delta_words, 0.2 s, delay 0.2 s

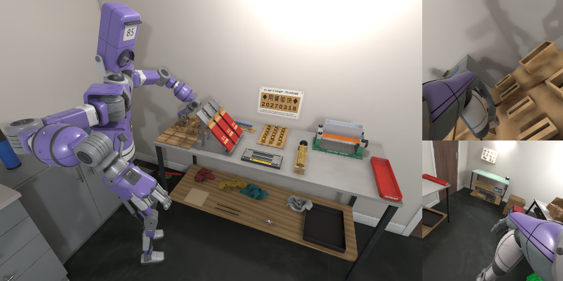R -179 509 480, 13 97 22, 87 -1 -48, 88, tips 15 -5 124, 24 98 126, 6 98 125, -10 40 66. L -228 828 1561, -10 99 -5, 91 7 -40, 0, tips 18 -38 105, 19 -52 107, 7 -44 66, -10 -40 59. Base. Camera 881, -1 54 84, 100 1 0

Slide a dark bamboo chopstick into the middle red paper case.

R right 0 open 1t500500500i500501500m500500500r500500500 L left 29 up 74 away 5 cw 4t500494498i500504497m500499496r500499498 B500500500
